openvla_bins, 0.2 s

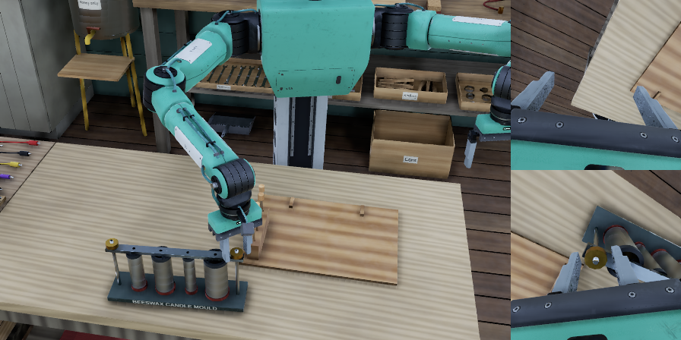R -43 186 1421, 2 81 59, -88 29 -38, 43. L 573 -23 1511, 1 81 59, -100 5 -6, 110. Camera 1923, -1 -81 -59

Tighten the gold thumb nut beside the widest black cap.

128 129 128 128 128 128 99 128 128 128 128 128 128 255
